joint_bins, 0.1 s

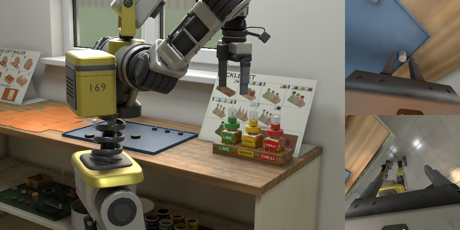R joints -18 130 48 131 -47 81 -119, 279 -197 1180, 0 0 -100, 0 -100 0, 110. L joints 56 82 -86 32 -66 71 -82, 250 747 901, 0 0 -100, 47 88 0, 35. Torso joints 477. Base. Camera -405 -1454 1427, 37 90 -23, 93 -37 1

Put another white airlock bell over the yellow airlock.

128 128 128 128 128 128 128 255 128 128 128 128 128 128 128 81 128 128 128 128
